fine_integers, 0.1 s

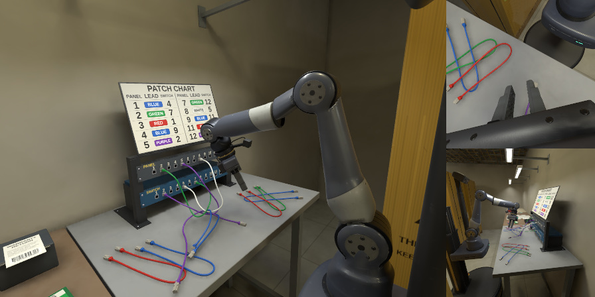R 434 -4 992, -30 -31 -90, -72 69 1, 24. Base. Camera -25 585 1298, 66 -71 -22, -74 -68 -3
43418,-375,99216,10703,-25033,2335,2352,0,0,0

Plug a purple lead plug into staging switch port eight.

43467,1309,96723,7428,-25065,2020,2352,2,1,0
